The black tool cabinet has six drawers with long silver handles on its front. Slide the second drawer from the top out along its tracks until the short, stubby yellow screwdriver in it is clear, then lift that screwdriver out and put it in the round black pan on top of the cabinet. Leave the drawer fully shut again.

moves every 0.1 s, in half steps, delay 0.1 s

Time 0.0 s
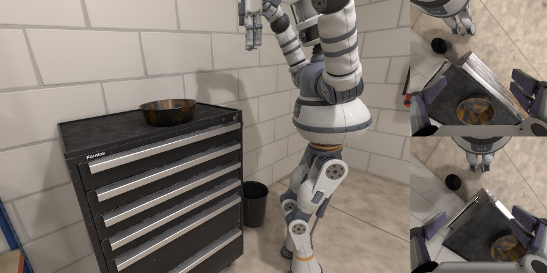C520 R548493489500600500484500401120e593463532 L540493438500600500484500401120e577468392

hold
L497506498502500501500
L492518494503500502500
L481538489509500504500
L469560481515502506500
L461578475521502508500e491556425
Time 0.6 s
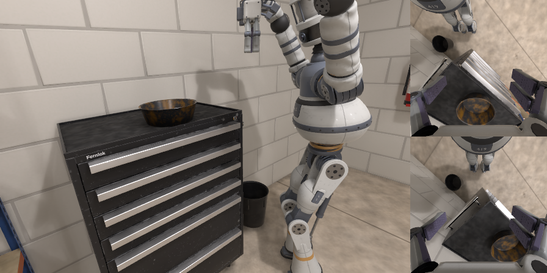C520 R548493489500600500484500401120e593463532 L537499436498600505484504401120e577470388

L457590475525500510494e482578417
L455596473526500511500e485590416
L457596475529500511495e492598421
L457596477532498510500e502598428
L457596477533496508494e514594439
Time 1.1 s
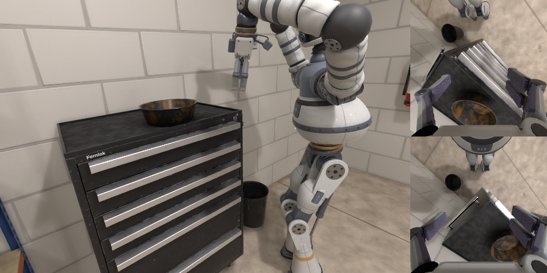C520 R548493489500600500484500401120e593463532 L526521430490596525482523404108e573490368

L459596479533496508500e523592446
L459598479536494508492
L462592481539492508500
L467586482537492506491
L467582484535490505500
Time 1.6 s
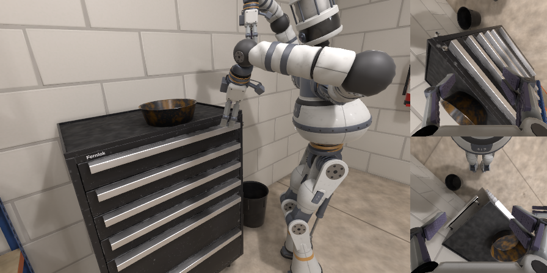C520 R548493489500600500484500401120e593463532 L515548425482580557484554418091e579513355

L466576486537490504491
L468572487537488504500
L470566487535486502492
L472560488535484502500
L469556488535482502492
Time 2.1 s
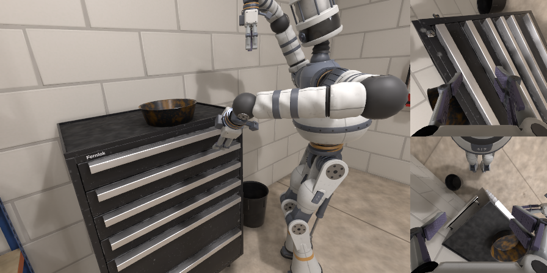C520 R548493489500600500484500401120e593463532 L507567422473558577489578438067e584525351

L469552488533480501500
L470550491533480501494
L471544492532478500500
L471542492532476500496
L475538494530476502500
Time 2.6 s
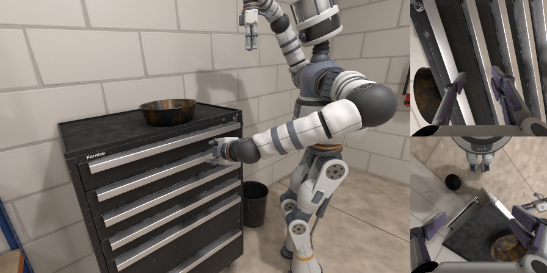C520 R548493489500600500484500401120e593463532 L500580419459533585497593463049e581529352

L481534496529476503500
L487530498529474503500
L493528500529472503500
L494524501527470504500
L494522501527470504500
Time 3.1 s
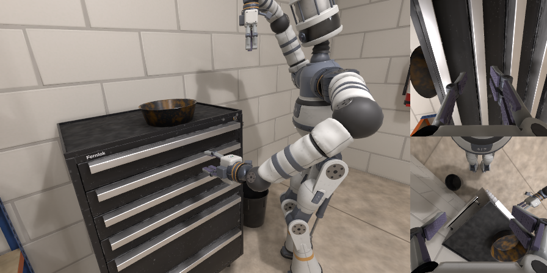C520 R548493489500600500484500401120e593463532 L497588419440510579501599488048e577536354

L492520501527470504500
L490516500524470504500
L490514500523470506500
L490512500523468506500
L487508501520468507500
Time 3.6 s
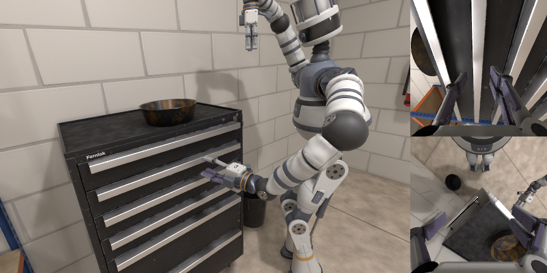C520 R548493489500600500484500401120e593463532 L495593419421491561497599510048e574544358

L486508502520468507500
L486506502520466507500
L484504501519466508500
L483500503517468507500e487542530
L483498503513474506500
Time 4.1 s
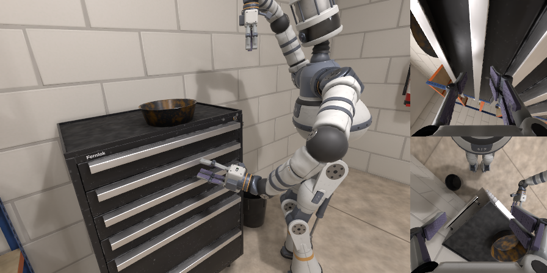C520 R548493489500600500484500401120e593463532 L491595419409478535486596524048e569555364

L475494504509482504500
L463490508
L460488509
L468490507
L479494505
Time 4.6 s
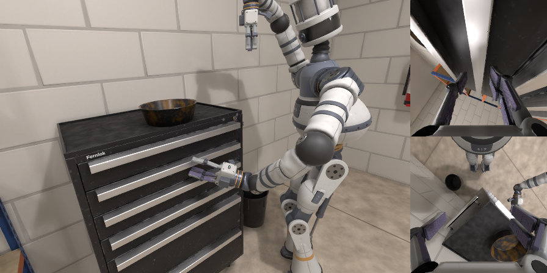C520 R548493489500600500484500401120e593463532 L483593420406473521480594528048e565560370

hold
hold
hold
L498498503500498500500
L495496507500498500460
L497496505500500500460
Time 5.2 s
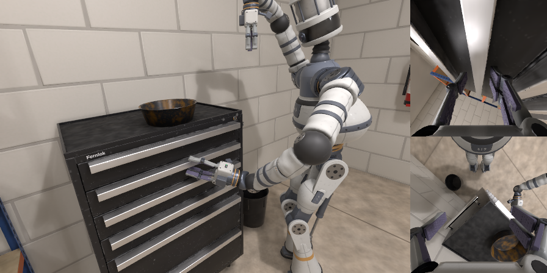C520 R548493489500600500484500401120e593463532 L481592421406474520480594528048e564560371

L500498503500500500460
L499498502500500500460
L499500502500500500472
hold
L500498500
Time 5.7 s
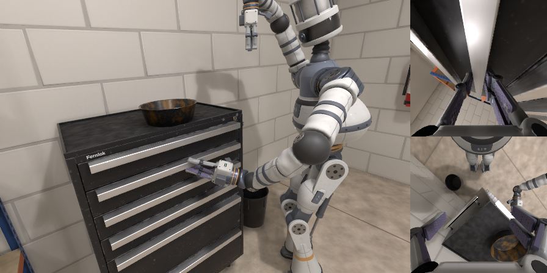C520 R548493489500600500484500401120e593463532 L480592422406474520480594528023e564560371

L505494493
L510492485
L518492474
L527492465
L538496449
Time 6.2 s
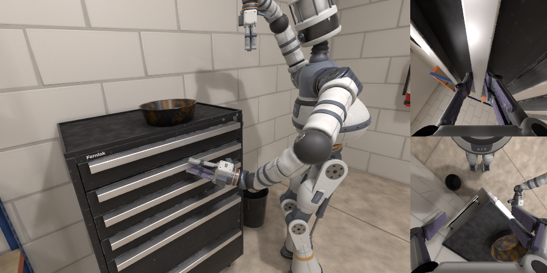C520 R548493489500600500484500401120e593463532 L481592420406474522481594528023e565559370

L545498439
L549498434
L545498439
L536498452
L525498468
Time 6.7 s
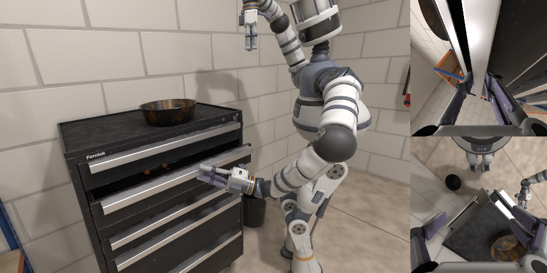C520 R548493489500600500484500401120e593463532 L492592405406474521481594528023e573554362

L510498485
L503498495
hold
hold
L509498487
L518498474
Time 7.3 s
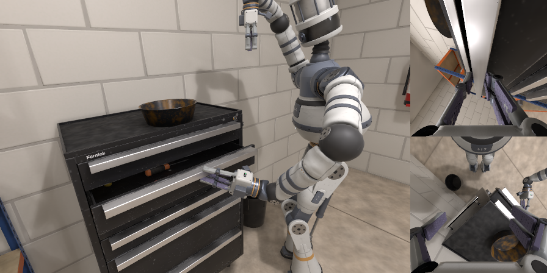C520 R548493489500600500484500401120e593463532 L494592403406474521480594528023e575552360

L537498450
L549498434
L559498419
L561498416
L561498416
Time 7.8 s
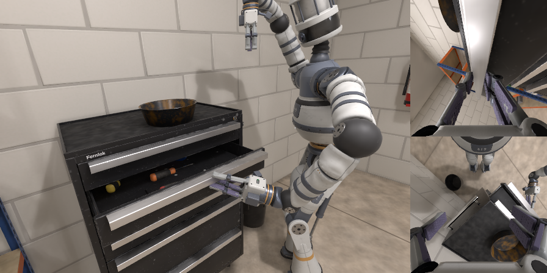C520 R548493489500600500484500401120e593463532 L504592390406474521480594529023e582547355

L560500418
L561500416
L562500414
L562500414
L560500418
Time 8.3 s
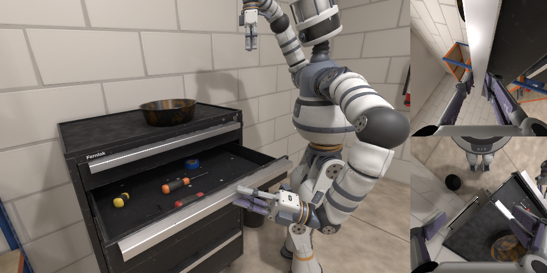C520 R548493489500600500484500401120e593463532 L519592368406473521480594529023e590541351

L557498422
L550498432
L536498452
L521498470
L509498487
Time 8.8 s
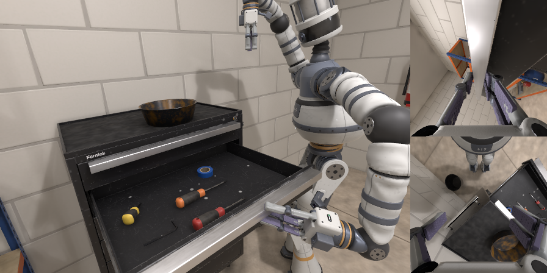C520 R548493488500600500484500401120e593463532 L533592350406473521480593529023e593541350

hold
hold
hold
L500500500500500500500
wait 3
L500500500500500500527
hold
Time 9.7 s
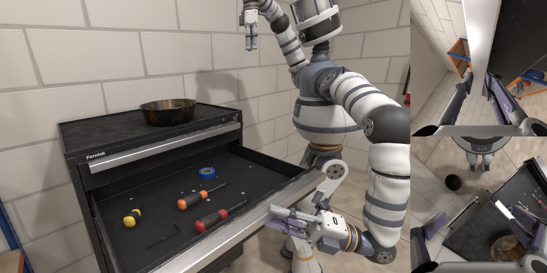C520 R548493489500600500484500401120e593463532 L534592348406473521480593529023e593541350

hold
hold
hold
hold
hold
hold
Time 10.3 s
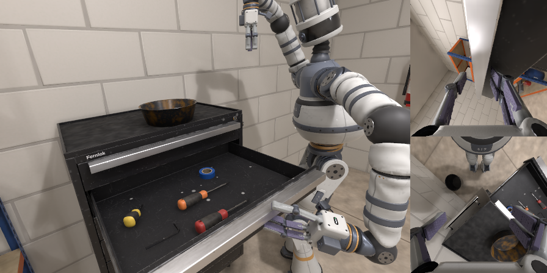C520 R548493489500600500484500401120e593463532 L534591348406473521480593529050e593541350

L501502498498500499500
L508504489496498499500
L514504476494498498500
L521504463489498495500
L520496458482498490503
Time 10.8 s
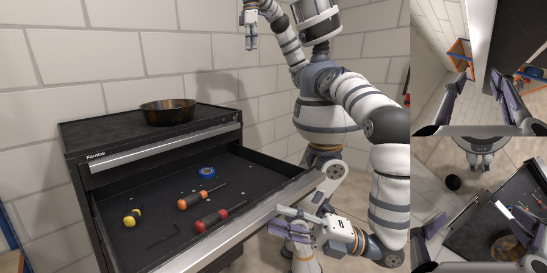C520 R548493489500600500484500401120e593463532 L536592346406474521480594527050e593541350

L513482460473498486500
L502470465470498484506
L495464472468500483500
L489460480467500482505
L482458487465500483500
